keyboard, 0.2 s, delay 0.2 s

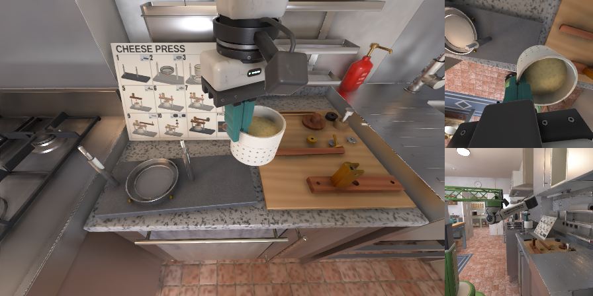R 25 185 207, 0 100 0, 90 0 44, 5. Base. Head -14 48. Camera 410, 0 74 67, 100 0 0

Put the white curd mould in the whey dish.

> a41 r17 s4 q8 x5
